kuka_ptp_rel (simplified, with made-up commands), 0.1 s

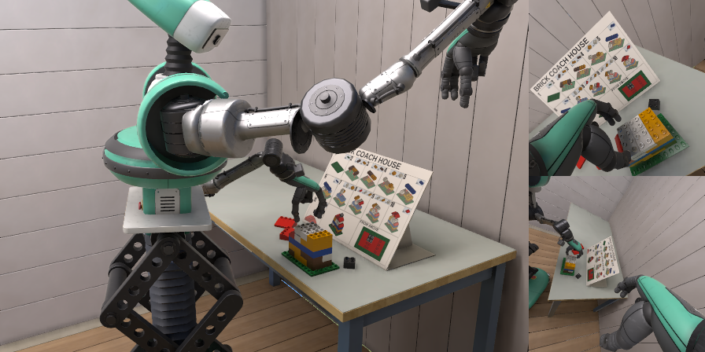R joints 99 43 -47 56 101 -111 -50, 524 -308 1287, 0 1 -100, 27 96 1, 77, tips 15 1 124, 24 93 125, 6 92 125, -10 40 66, -22 39 59. L joints -4 12 -30 134 -21 -96 43, 362 113 898, 0 0 -100, -96 -29 0, 54, tips 15 -12 124, 24 -80 125, 6 -81 125, -10 -40 66, -21 -39 59. Torso joints 316. Base. Camera -20 -1161 1426, 19 94 -30, 98 -20 -1

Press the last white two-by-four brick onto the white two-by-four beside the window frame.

R: GRIP(77.0)
L: PTP_REL {A1 -0.18, A2 0.14, A3 0.00, A4 -0.03, A5 0.10, A6 0.28, A7 -0.01}
L: GRIP(33.7)
L: SET_thumb({thumb_x 0.0, thumb_y -3.1, thumb_z 0.0})
L: SET_index({index_x 0.0, index_y 3.4, index_z 0.0})
L: SET_middle({middle_x 0.0, middle_y 3.7, middle_z 0.0})
